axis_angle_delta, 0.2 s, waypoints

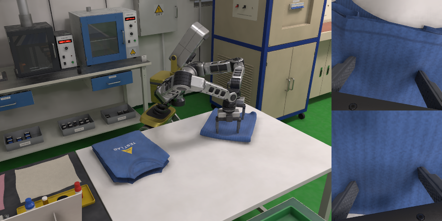R 415 -197 20, 1 0 -100, 92 40 1, 100. L 398 -14 20, 0 0 -100, 100 9 0, 100. Base. Camera 779 -1644 854, -41 80 -43, 90 44 -3

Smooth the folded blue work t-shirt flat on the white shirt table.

right position: 0.5 -0.9 -0.5; rotation: -0.07 0.10 0.99 5.0; gripper: 10.0
left position: -1.3 -0.8 -0.5; rotation: 0.08 0.05 1.00 4.7
base: 0.0 0.0 0.0
